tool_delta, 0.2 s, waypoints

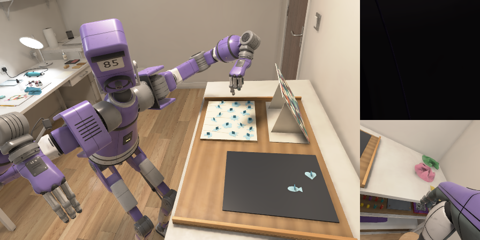R -359 471 399, 0 100 0, 75 0 -67, 96, tips 15 -12 123, 21 106 124, 4 106 125, -13 107 122. L 192 518 976, -1 100 -9, 61 8 79, 25, tips 15 -19 124, 15 -74 126, 6 -44 74, -10 -41 66. Camera 1587, -7 55 83, 99 13 0

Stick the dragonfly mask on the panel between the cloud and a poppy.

R500500500500500500500 L508506480499506491499t500500500i500500500m500500500r500500500
